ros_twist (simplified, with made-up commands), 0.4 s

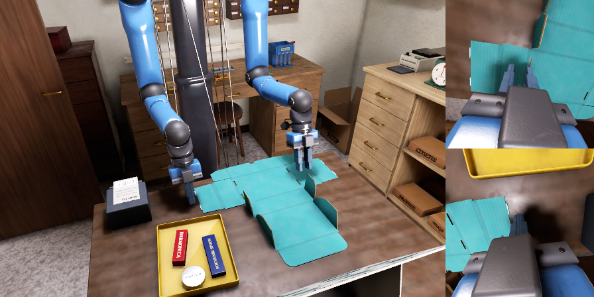R 478 -187 882, 26 2 -96, -3 -100 -3, 0. L 499 209 911, 31 -4 -95, -3 -100 4, 25. Base. Camera 1208 -308 1536, -80 26 -54, 34 94 -5

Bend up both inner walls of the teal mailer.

right_twist: {linear: {x: 0.000, y: 0.000, z: 0.000}, angular: {x: 0.00, y: 0.00, z: 0.00}}
right_gripper: {position: 0.000}
left_twist: {linear: {x: -0.012, y: 0.202, z: -0.005}, angular: {x: 0.00, y: 0.07, z: 0.00}}
left_gripper: {position: 0.019}
cmd_vel: {linear: {x: 0.000, y: 0.000}, angular: {z: 0.000}}
